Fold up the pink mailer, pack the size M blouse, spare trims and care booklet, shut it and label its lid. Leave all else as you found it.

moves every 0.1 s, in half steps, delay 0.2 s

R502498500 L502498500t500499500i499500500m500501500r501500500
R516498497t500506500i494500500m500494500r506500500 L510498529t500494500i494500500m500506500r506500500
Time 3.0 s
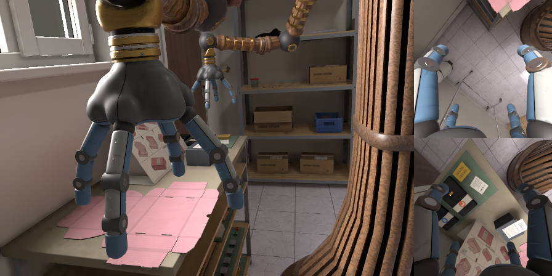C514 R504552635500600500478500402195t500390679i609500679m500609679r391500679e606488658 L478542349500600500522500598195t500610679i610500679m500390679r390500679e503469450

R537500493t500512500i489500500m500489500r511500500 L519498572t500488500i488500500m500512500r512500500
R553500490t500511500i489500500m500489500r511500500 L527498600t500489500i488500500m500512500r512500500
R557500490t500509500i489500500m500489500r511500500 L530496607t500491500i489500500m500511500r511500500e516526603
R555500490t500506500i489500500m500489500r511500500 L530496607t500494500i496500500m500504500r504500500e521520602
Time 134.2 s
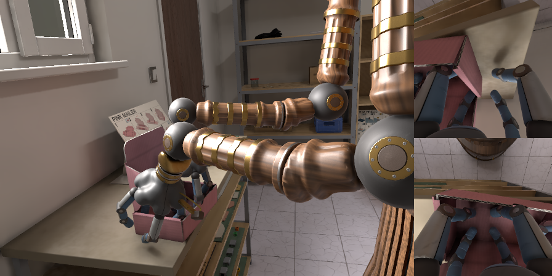C514 R477605470495600500414496450051t500465678i536500679m500536679r464500679e585536475 L452598434454582534512544411065t500542679i551502679m500458679r458500678e556530334

L502492494505478508500i497499499
L507496492502470506500m500498500
L507498492500474504500i495500500r500500501
Rt500491504 L503500492500482502500m499500500
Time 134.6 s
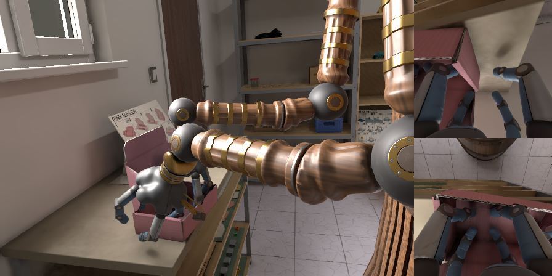C514 R477605470495600500414496450051t500465678i536500679m500536679r464500679e585536475 L452595432445577532519549415072t500545679i551500679m501454679r454500678e562531336

L500506494498490496500i495501499
L500510494497496488500i494501499m497502500
L500514494495500486500i494502499
L502516494493504485500m497502500
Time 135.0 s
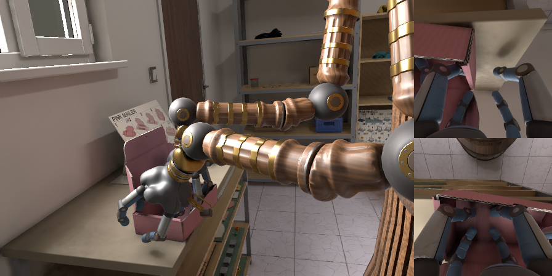C514 R478605470495600500414496450051t500465678i536500679m500536679r464500679e585536475 L452596431443578525530548418073t500545679i549498679m502452679r454500679e564533339

L503518492493506483500i495505499
Ri503498502 L499520492491506479500m500504500
L496522494488504475500i495506499m501506500e478514549
Rt500490503 L496524494486502473500m502508500
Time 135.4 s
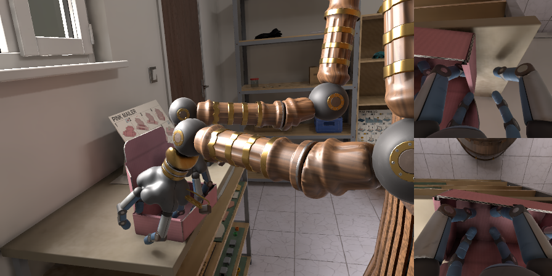C514 R478605470495600500414496450051t500466678i536500679m500536679r464500679e585536475 L453597431452584526532544416076t500545679i547497679m497450679r454500679e562534342

L499524492486500479500i495506499m503511500
Lm504512500
Ri503499501 L499524488489498491500m505514500
Rt500490503 Li497505498m506515500
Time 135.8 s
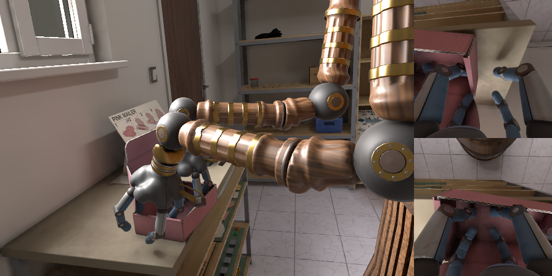C514 R478605470495600500414495450051t500465678i536499679m500536679r464500679e585536475 L453597431462589524534538414078t500545679i546499679m496447678r454500679e560535348

Lm507517500
Lm508518499
Lm508519499
Ri503500501 L499520490492496499500m509520498
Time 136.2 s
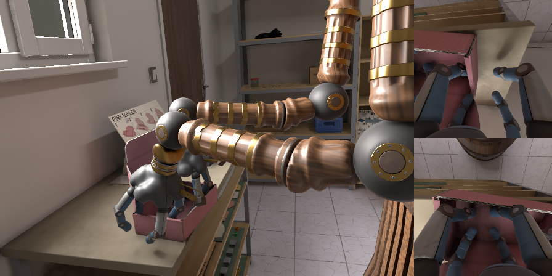C514 R478605470495600500414496450051t500465678i536499679m500536679r464500679e585536475 L453597431462589525535538414078t500545679i547500679m496448679r454500679e560535347

L501512490495492512500m509521498
Rt500490504 L502502494495488514500m509522496
L506490500495486510500
L508480505494488502500i494502499m504520494
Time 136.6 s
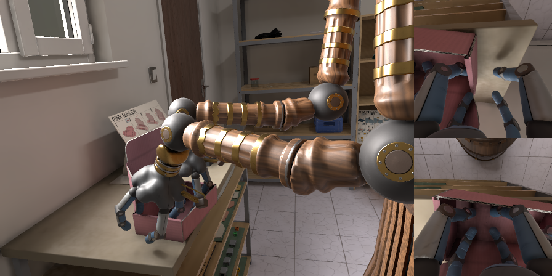C514 R477605470495600500414496450051t500465678i536499679m500536679r464500679e585536475 L453597431454585525535543417076t500545679i548501679m501450682r454500679e562534343

Ri503501502 L509472509493492489500t500499500i498499500m497517495r502500500
L511470513490498479500i498497500m492507498r504500499
Ri502501502 L513474515486504473500t500494498i493497498m494497499r509500497
L515480515484508473500t500498501i497498501m496486503r501500500
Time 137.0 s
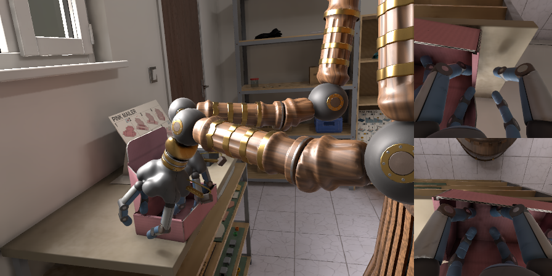C514 R478605470495600500414496450051t500465678i536499679m500536679r464500679e585536475 L455592432454587518542540418054t500545679i546503678m505471676r455500679e562536349

Ri502502501 L515486513482508473500t500499501i498499501
L515488513482510473500t500501501m499490502
L517488513482510471500
L517490511480510470500
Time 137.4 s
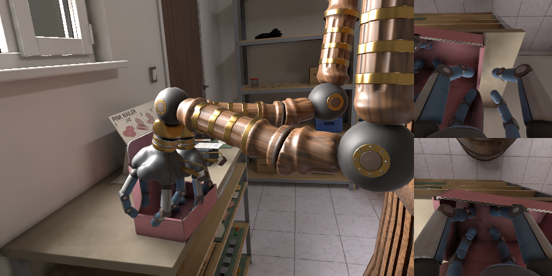C514 R478605470495600500414496450051t500465678i536499679m500536679r464500679e585536476 L458588433473596510544521412063t500543679i543500679m500460679r458500679e560539370

Ri502503501 L517490513482510473500
L511492511487506481500e493488596
L506496506e498492550
Ri501503501
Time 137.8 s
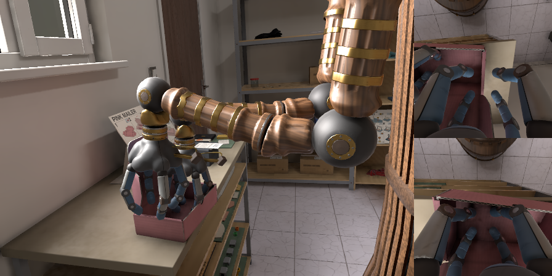C514 R478605470495600500414496450051t500465678i536499679m500536679r464500679e585537475 L461586435493600499539502408066t500542679i543500679m500457679r457500679e559537395

hold
hold
hold
R498506504 L520492471t500498500i498500500m500501500r502500500
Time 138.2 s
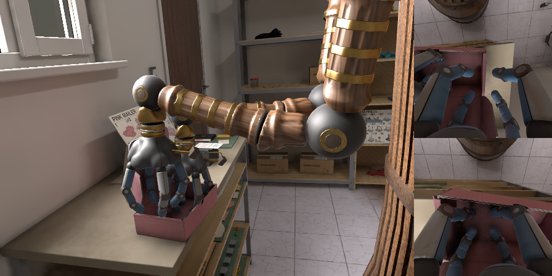C514 R478605470495600501414496450052t500464679i536501679m500536679r464500679e585536475 L462586436494600497539500408066t500542679i543500679m500457679r457500679e559537396

R492500505500500506500t500491503i502500501 L536482443500500502500t500493500i492500500m500507500r507500500
R488494501501500510500 L534474422504502504500t500488500i488500500m500512500r512500500
R484490495505500514500t500495501i499498499 L526470418505502508500t500488500i487500500m500512500r512500500e506502360
R481488491507502521500t500499500 L518468413507500511500t500498499i496500499m500503499r504500499
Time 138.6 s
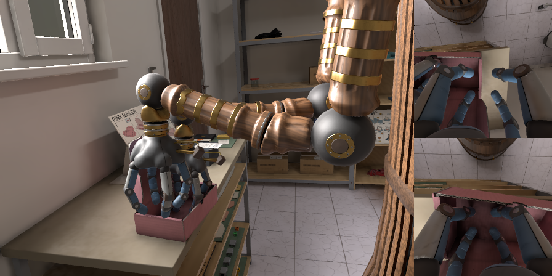C514 R476604471494600501414495450057t500459681i537502680m500536679r464500679e585537475 L466584428493600497539500408059t500538679i539500679m500460679r461500679e560539377

R477488486508502527500t500506498 L509464408511500513500t500490495i484500493m500515493r516500493
R477490482508502533500t500508498 L505458408511502515500t500498500i497500500m500504500r503500500
R480494478509502535500 L509454408511500515500t500492498i489500496m500511496r511500496
R481498481507500535500 L516450415509498513500t500487494i481500490m500518491r519500490e534464390
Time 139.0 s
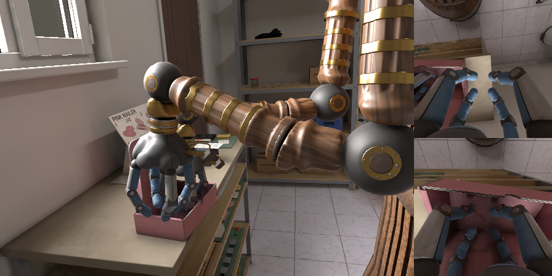C514 R471602468478597507415484450057t500459680i536500679m500536679r464500679e590538481 L468576409483599504538510408035t500527676i525500676m500473676r474500676e564536348

R481500483506500531500 L526448422505496510500t500502502i504500502m500497502r497500502e533462402
R481500489504500522500 L532446426504494506500t500501501i501500501m500499501r499500501e540466425
R478500494503498514500 L535444428502492504500t500509505i515500507m500487507r486500507
R478500500501498508500 L537440429502492504500t500504502
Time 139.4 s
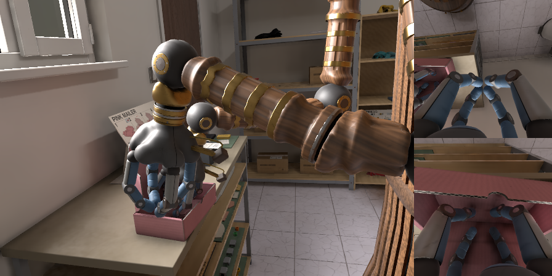C514 R465601464457589513420468450052t500464679i536500679m500536679r464500679e594539489 L471565391474596508538518410020t500521676i517500674m500481674r483500674e572528326

R478498504 L539440427502492506500r494500503
R477498508500500502500 L535450438502492504500
R475498508 L518474469i501500501
R475500508 L504494494
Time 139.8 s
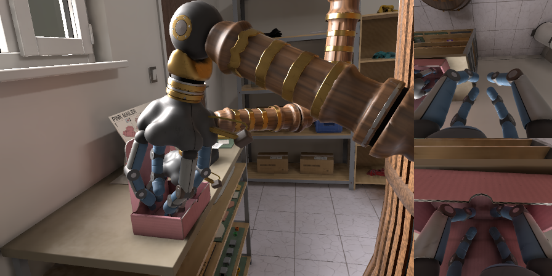C514 R459601464453587513422465449052t500464679i536500679m500536679r464500679e592538485 L479552374470595508543522412035t500527679i527500678m500473678r473500678e584521317

R475500510
R483492509 L502500502
R508476505
R530460502500500500500
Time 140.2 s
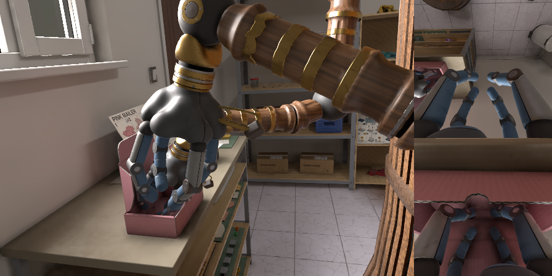C514 R454601466452587513422465449052t500464679i536500679m500536679r464500679e589537479 L479551372470595508544522413036t500528679i528500679m500472678r472500679e584521317

R538446507500500496500
R537440515498500494500
R539438521498500494500
R542440531499500492500
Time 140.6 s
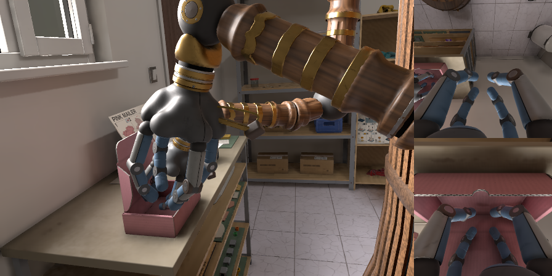C514 R459592467454588513421466449052t500464679i536500679m500536679r464500679e593538486 L480550372470595508544522413036t500528679i528500679m500472678r472500679e584521316

R545442543499500492500
R546444556499502492500
R549446564497502492500e514500551
R549446564497500492500
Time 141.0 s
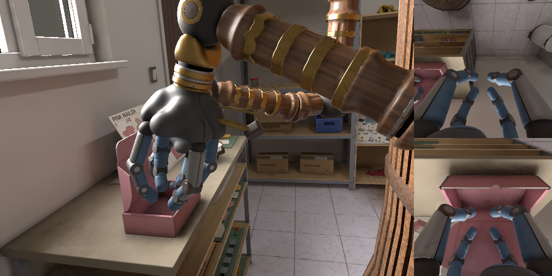C514 R468579474458590512420469449052t500464679i536500679m500536679r464500679e596539495 L480551372470595508544522413036t500528679i528500679m500472678r472500679e584521317

R549448564499500492500
R542456555498500494500
R524476532
hold
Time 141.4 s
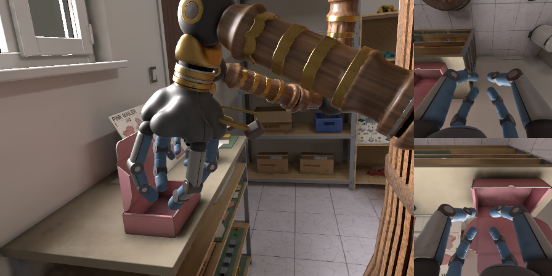C514 R479568487463592510418472450052t500464679i536500679m500536679r464500679e600538506 L480551372470595508544522413036t500528679i528500679m500472678r472500679e584521317

hold
hold
hold
hold
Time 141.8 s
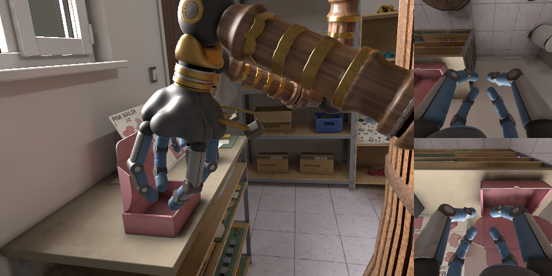C514 R480566489463593510418473450052t500464679i536500679m500536679r464500679e601538506 L480551372470595508544522413036t500528679i528500679m500472678r472500679e584521317

R504500504500500498500
R504500504
R504500506500502500500
R503502508
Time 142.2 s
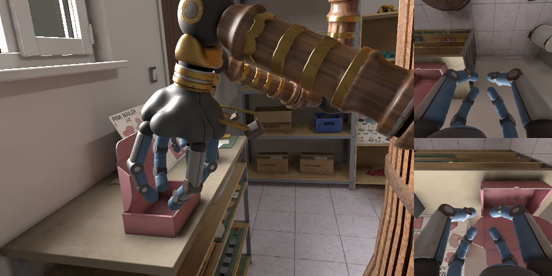C514 R481566490464593510418474450052t500464679i536500679m500536679r464500679e600538505 L480551372470595508544522413036t500528679i528500679m500472678r472500679e584521317

R503502508
R503502510500502498500
R503502510
R503504510498502498500e501500488
